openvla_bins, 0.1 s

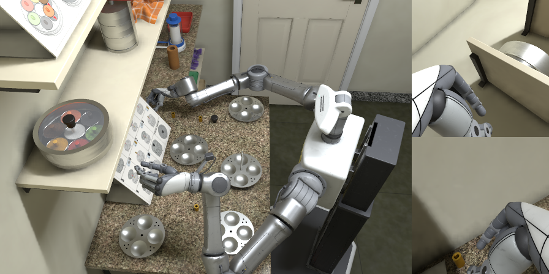R -273 -137 1721, -55 81 22, -64 -57 52, 16, tips 15 28 134, 17 73 135, 7 47 80, -11 44 72. L -190 89 1049, -86 -40 30, 45 -37 81, 4, tips 16 -36 133, 17 -65 134, 7 -47 79, -11 -43 70. Base. Camera 2141, -4 -64 -77

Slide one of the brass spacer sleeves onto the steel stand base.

125 131 130 128 128 128 39 128 128 128 128 128 128 128 128 128 128 128 128 128 128 128 128 128 128 31 128 128 128 128 128 128 128 128 128 128 128 128 128 128 128
